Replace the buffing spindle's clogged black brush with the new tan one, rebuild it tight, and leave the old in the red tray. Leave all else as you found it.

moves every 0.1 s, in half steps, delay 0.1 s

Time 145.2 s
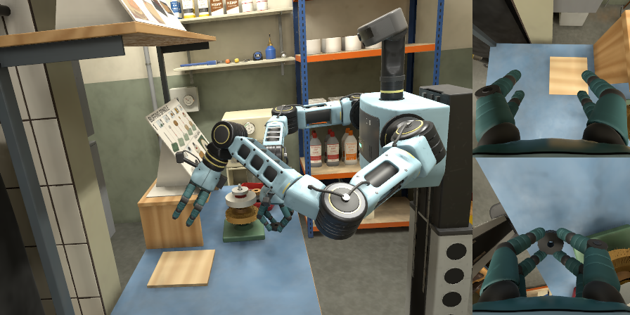C517 R519630498500600499406500533015t520484628i519515629m481510628r481486629e539567571 L461595460443582503505500600090t519553631i519447631m481447631r481553632e546584416

R485356522502480499500
R476358532502472499500
R471366542502464499500
R463384548500458500500
R460404555500452500500
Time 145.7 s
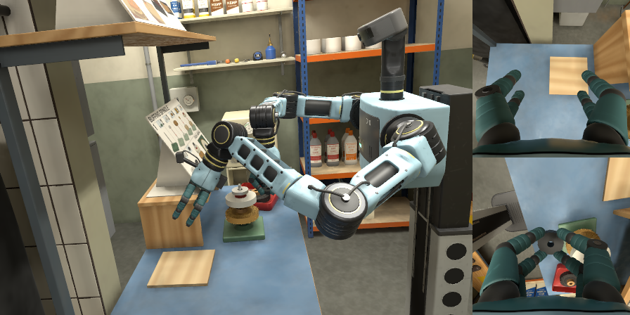C517 R514601504500600500401500517016t520484629i519516629m481511628r481486629e540554575 L461595460443582503505500600090t519553631i519447631m481447631r481553632e546584416

R454428558502450499500
R454448558502448499500t498518492i501468481r501530482
R454466558502448499500
R454478558500448500500
R455488559501448502500i501468480m501477487r501530482
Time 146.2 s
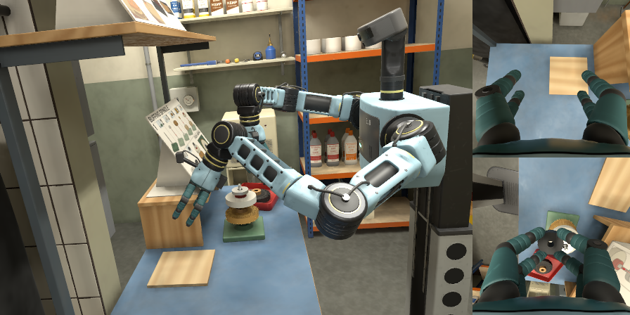C517 R505589515501600500402500482016t520484629i519516630m481511628r481486629e541549580 L461595460443582503505500600090t519553631i519447631m481447631r481553632e546584416

R455496559501450502500i501468480m501477488r501530482
R456504557501450502500i501468480m501477488r501530482
R457510554500452500500i501468480m501477488r501530482
R465516545500460500500i501468480m501477487r501529482
R474522535500470500500i501468480m502477487r501529482
